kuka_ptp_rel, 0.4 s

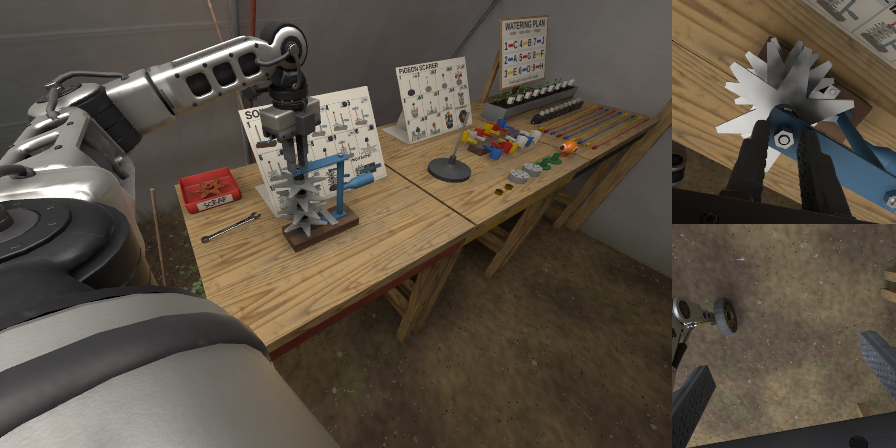R joints 106 15 72 110 71 97 52, 160 -553 1091, 0 0 -100, 0 -100 0, 110. L joints 81 78 -68 96 -91 102 112, 405 446 1022, 1 0 -100, 100 8 1, 22. Torso joints 420. Base. Head 42 43. Camera 101 56 1299, 54 50 -68, 68 -74 0

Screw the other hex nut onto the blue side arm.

L: PTP_REL {A1 -0.61, A2 -0.09, A3 0.73, A4 0.08, A5 -0.25, A6 0.18, A7 19.67}
L: GRIP(0.2)
